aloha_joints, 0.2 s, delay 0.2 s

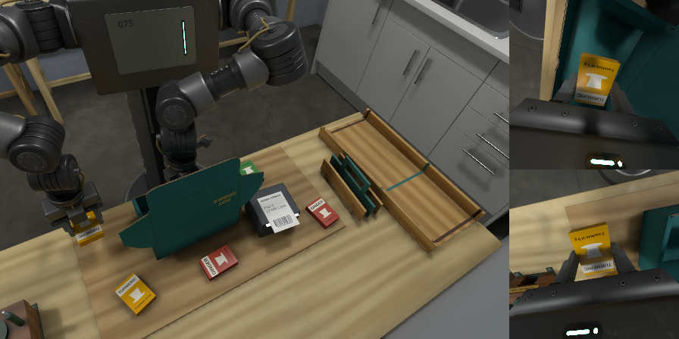R joints 107 38 -120 118 -67 3 156, 460 -271 107, 0 0 -100, -20 98 0, 57. L joints 105 -4 -110 99 -67 9 121, 457 -19 123, 4 0 -100, 95 30 4, 57. Torso joints 721. Base. Camera 971 -103 871, -55 30 -78, 37 92 9
[1.826, -0.074, -1.922, 1.734, -1.173, 0.153, 2.104, 0.52, 1.863, 0.660, -2.091, 2.068, -1.168, 0.048, 2.722, 0.52, 0.721, 0.000, 0.000, 0.000]

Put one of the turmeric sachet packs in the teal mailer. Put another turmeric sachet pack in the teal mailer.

[1.688, -0.235, -2.018, 1.452, -1.108, 0.164, 1.855, 0.50, 1.861, 0.658, -2.092, 2.067, -1.167, 0.046, 2.723, 0.50, 0.723, 0.000, 0.000, 0.000]
